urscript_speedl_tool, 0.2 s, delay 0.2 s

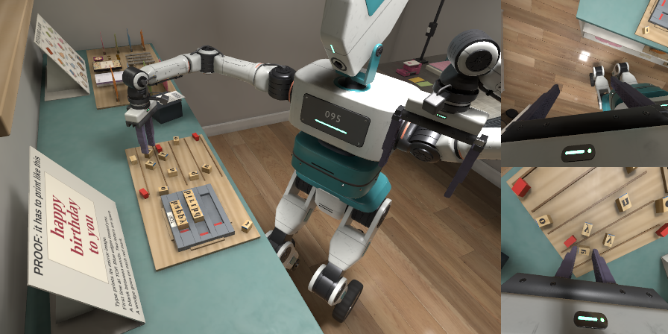R -333 723 981, 1 100 0, -25 0 -97, 38. L 366 444 538, 0 100 0, -77 0 64, 128. Base. Camera 779, 3 63 77, 100 -5 0

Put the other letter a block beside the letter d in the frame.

speedl(in_tool([0.001, 0.003, 0.006, 0.00, 0.00, 0.00]), a=5) # right
rq_move(180) # right
speedl(in_tool([0.000, 0.000, 0.000, 0.00, 0.00, 0.00]), a=5) # left
rq_move(0) # left
set_base([0.000, 0.000, 0.00])
